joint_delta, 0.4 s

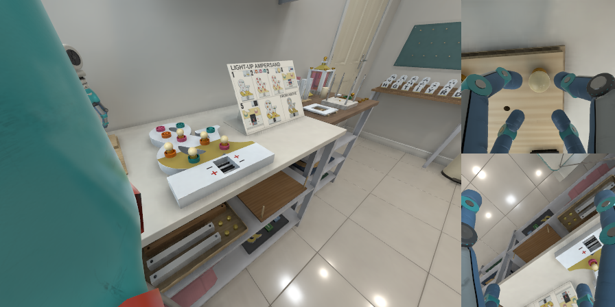R joints 99 16 -53 88 98 -109 5, 351 47 383, 0 0 -100, 0 100 0, 126, tips 0 -73 123, 72 0 123, 0 72 123, -72 0 123. L joints -36 66 37 63 -105 82 -12, 73 805 82, 0 1 -100, 78 63 1, 46, tips 0 29 123, 29 0 123, 0 -30 123, -29 0 123. Torso joints 526. Base. Head 52 34. Camera 131 69 318, 51 65 -57, 78 -62 0

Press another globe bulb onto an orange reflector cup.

L527490470476490478490489t500493498i492500498m500509498r509500498 E499499
